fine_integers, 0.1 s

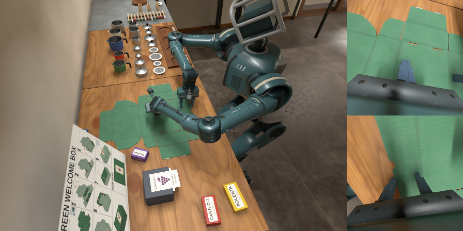R 339 -47 794, 7 0 -100, 100 1 7, 51. L 515 -54 798, 1 -64 -77, -100 0 -2, 0. Base. Camera 574 838 1685, -12 -67 -73, -98 20 -2
33891,-4744,79448,21729,21996,764,5135,51522,-5446,79819,18152,-18365,6774,0,0,0,0

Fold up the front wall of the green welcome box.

35027,-4873,80401,21691,21907,896,4956,51458,-5437,77895,18301,-18450,6438,0,-4,12,0
